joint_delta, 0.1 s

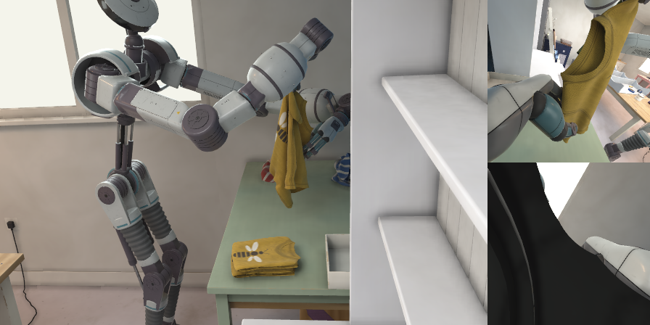R joints 85 25 -42 78 116 -104 -57, 669 -47 1313, -12 23 -97, -46 85 26, 0, tips 23 53 153, 32 70 156, 4 58 154. L joints 74 16 -52 53 111 -101 -27, 692 -4 1063, -76 -12 -64, -16 99 0, 30, tips 22 -31 153, 30 -83 154, 6 -80 154. Torso joints 549. Base. Camera 970 -1756 1685, -26 90 -35, 96 26 -7

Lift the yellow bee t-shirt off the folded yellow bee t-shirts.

Rt502529487i497476490m502492496 L500499500500499501501493t499496500i500504500m500505500 B500500500
